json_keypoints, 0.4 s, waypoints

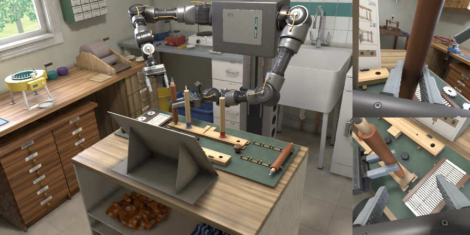R 498 -276 202, 38 55 -74, 82 -57 0, 80. L 516 -177 142, 85 -52 0, -52 -85 0, 27. Base. Camera 1664 754 826, -69 -56 -46, -59 80 -8
{"right": {"points": [452.1, -342.1, 290.9, 456.5, -247.4, 202.0, 538.7, -303.8, 202.0]}, "left": {"points": [413.3, -114.5, 142.1, 503.5, -197.1, 142.0, 527.9, -157.2, 142.1]}, "base": [0.0, 0.0, 0.000]}

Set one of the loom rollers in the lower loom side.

{"right": {"points": [451.5, -341.1, 291.2, 456.4, -246.4, 202.3, 538.4, -303.2, 202.2]}, "left": {"points": [413.7, -114.9, 135.6, 510.7, -186.2, 135.6, 521.2, -169.1, 135.6]}, "base": [0.0, 0.0, 0.001]}
